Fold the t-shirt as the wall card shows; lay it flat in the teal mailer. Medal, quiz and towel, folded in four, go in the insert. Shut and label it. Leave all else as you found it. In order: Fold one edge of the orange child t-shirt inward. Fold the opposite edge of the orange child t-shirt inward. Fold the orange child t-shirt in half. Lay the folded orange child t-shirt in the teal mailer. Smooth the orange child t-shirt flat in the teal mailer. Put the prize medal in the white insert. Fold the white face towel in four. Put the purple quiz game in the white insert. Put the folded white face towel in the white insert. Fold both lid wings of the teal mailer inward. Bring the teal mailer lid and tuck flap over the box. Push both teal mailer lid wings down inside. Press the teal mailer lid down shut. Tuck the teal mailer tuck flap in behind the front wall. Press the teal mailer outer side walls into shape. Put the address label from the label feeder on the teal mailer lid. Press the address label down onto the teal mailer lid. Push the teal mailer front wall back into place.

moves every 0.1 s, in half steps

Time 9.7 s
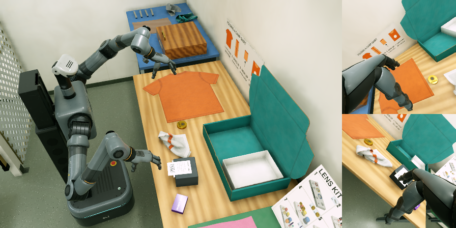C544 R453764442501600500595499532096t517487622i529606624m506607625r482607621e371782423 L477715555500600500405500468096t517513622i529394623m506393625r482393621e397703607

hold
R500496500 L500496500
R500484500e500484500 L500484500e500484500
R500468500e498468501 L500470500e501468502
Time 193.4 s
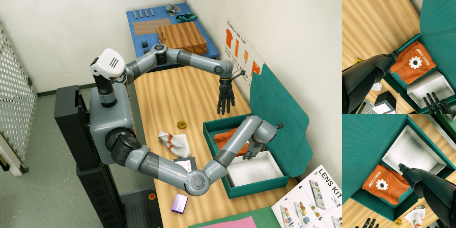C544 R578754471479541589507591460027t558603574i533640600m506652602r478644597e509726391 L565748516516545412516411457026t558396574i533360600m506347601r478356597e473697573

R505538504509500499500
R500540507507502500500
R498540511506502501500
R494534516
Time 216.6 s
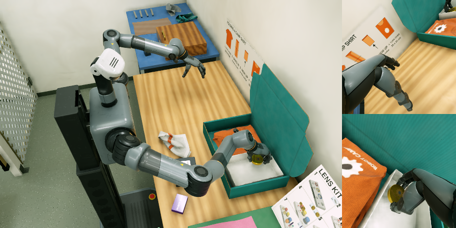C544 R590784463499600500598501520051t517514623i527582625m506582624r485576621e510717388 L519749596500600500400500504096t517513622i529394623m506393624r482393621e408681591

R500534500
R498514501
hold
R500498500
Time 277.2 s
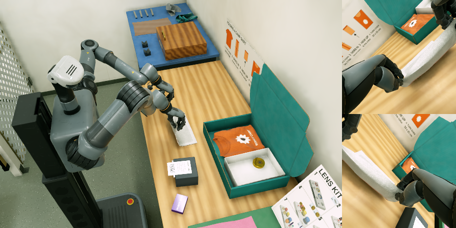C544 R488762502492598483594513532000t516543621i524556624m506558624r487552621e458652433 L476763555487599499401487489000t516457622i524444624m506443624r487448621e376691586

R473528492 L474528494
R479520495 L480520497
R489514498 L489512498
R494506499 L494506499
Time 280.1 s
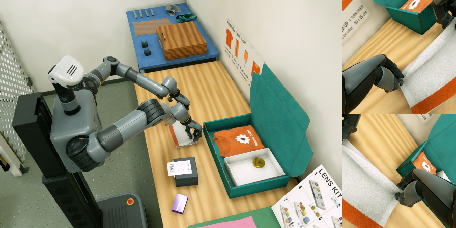C544 R510790508485597480593521530000t516543621i524556624m506558624r487552621e469681442 L498791559479598497403478489000t516457622i524444624m506443624r487448621e399718584

hold
L500500500
hold
Rt505524489
R503500500t504517493i499488495m500494498r500502500 L501500502t503482492i499513495m500506498r500499500
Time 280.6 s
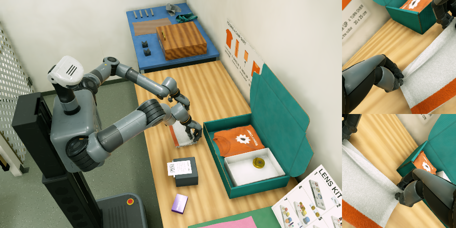C544 R510790508485597480593520531000t516543621i524557624m506558624r487552621e469681442 L498791560479598497403479489000t516457622i524443624m506443624r487448621e399718584

R504500499t502502499i500497498m500499499r499506500 L504500502t502497498i500504498m500501499r500495500
R506500501t501491502i500504500m500503500r499508500 L506500501t501509501i500496500m500496500r499492500
R506500501t501491502i500503500m500502500 L506500501t501508502i500498500m500498501r499494500
R504500502t501486502i501507501m500506501r499507500 L506500501t501513502i501492500m500493501r499492500
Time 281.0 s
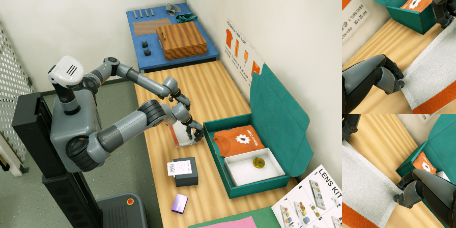C544 R511790508485597480593521530007t517536623i525559624m506560624r486559621e470681442 L499791560479598497403479489006t517464623i525441624m506441624r486441621e400718584

R506498501t500494501i500503501m500503501r500503500 L506500501t500507501i500496500m500497500r500496500
R506494501502500496500t500496500i500504500m500504500r500504500e506502491 L506496501500500497500t500505500i500495500m500496500r500495500
R504490499506500491500e507496485 L506488501501500492500t500501500i500498500
R504484499508500484500t500498500i500503500m500503500r500503500e507488478 L506480501501502484500t500502500i500497500m500497500r500497500
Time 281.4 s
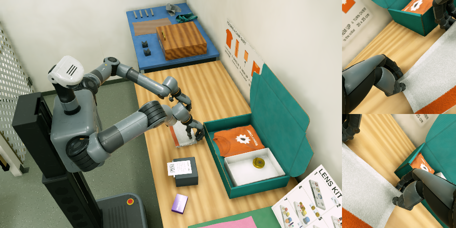C544 R513789508490598483594515531019t517529623i525565625m506565624r486565621e470681441 L501790560483598498402483489019t517471624i525435624m506436625r486435621e400718584

R506476501511500480500t500498500r500502500e510490473 L507476503502504482500t500502500r500498500
R503470500511500485500t500497500i500503500m500503500r500503500 L505472504503506483500t500503500i500497500m500497500r500497500
R502468499507500490500m500502500 L501472502501510487500
R502464496505500494500t500497500i500502500m500502500r500503500 L500470503500516490500t500503500i500497500m500496500r500497500
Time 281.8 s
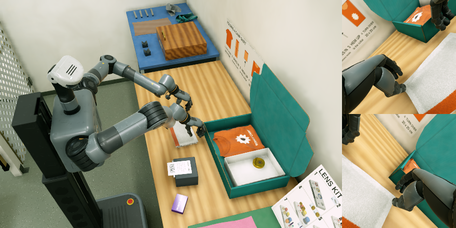C544 R514782508500599490595503532025t517526624i525568625m506568625r486568621e472678436 L502784561494600500400494496025t517474624i525432624m506432625r486432621e396715585

R498464494505502497500i500502500m500502500 L496470505500522493500
R499462491t500498500i500502500m500502500r500502500 L492470503498528494500t500504500i500497500m500496500r500496500
R496466488502502499500t500498500i500502500m500502500r500502500 L492472503498532494500t500503500m500498500r500498500
R496468488503504500500t500498500 L494478502499532496500t500503500i500497500m500498500r500497500
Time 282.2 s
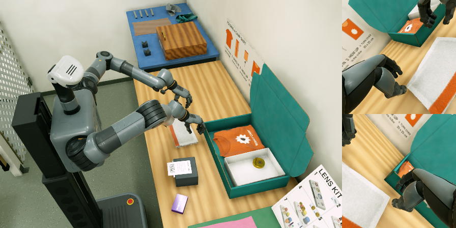C544 R513774506502600492595500530030t517524623i526570625m506570625r485570621e471672431 L501778562499600500402499517033t517478624i526429624m506428625r485429621e392710586

R496474488503504500500t500497500i500502500m500502500r500502500e492476486 L494484502499530498500t500502500m500498500
R495480486503504500500t500498500 L494492502499528498500t500502500i500498500r500498500
R497484485t500498500i500502500m500502500r500502500 L494498502498528497500t500502500
R497486482500504500500t500498500i500502500 L492498503498526497500m500499500
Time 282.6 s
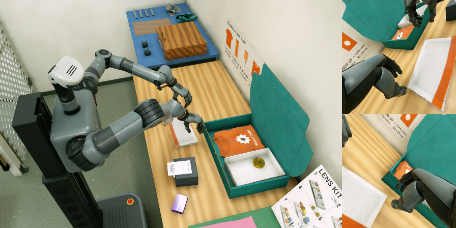C544 R513770503502600494596500527034t517522623i526572625m506572625r485573621e470668428 L500776562501600499408501538037t517480624i526427624m506427625r485426621e391707587

R497486478503504500500t500498500i500502500m500502500r500502500 L492500503498526497500i500499500r500499500
R497488475503504500500t500498500i500502500m500502500 L492500503500524497500
R498488472501506502500t500498500i500502500m500502500r500502500 L493500500500524497500t500501500m500499500
R496490471500506500500t500498500m500502500 L493500500498526497500
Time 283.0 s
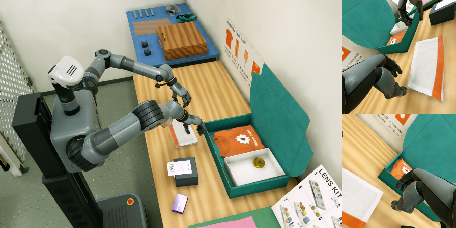C544 R512767498501600496597500524039t517519623i526575625m506574625r485575621e470665423 L498776563504600498416504555039t517481624i526426624m506426625r485426621e391707587

R497490468502506499500t500498500i500502500m500502500r500502500 L491500501498526497500i500499500r500499500
R497490465503506500500t500498500m500502500r500502500e496482473 L491500501499524498500e506502498
R497490461501506502500t500498500i500502500m500502500r500502500 L492500499499524498500t500501500e509502499
R497490458501506502500t500498500r500502500 L492500499498524497500
